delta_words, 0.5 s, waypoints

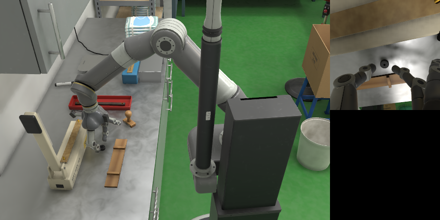R -290 1035 1063, 9 100 -3, 32 0 95, 41, tips 0 -36 176, 30 120 161, 0 28 178, -30 121 160. Base. Camera 1980, -1 63 77, 100 2 0

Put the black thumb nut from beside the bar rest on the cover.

R right 1 down 19 tipaway 0 close 6t500505499i500504497m500497500r500503497 B500500500
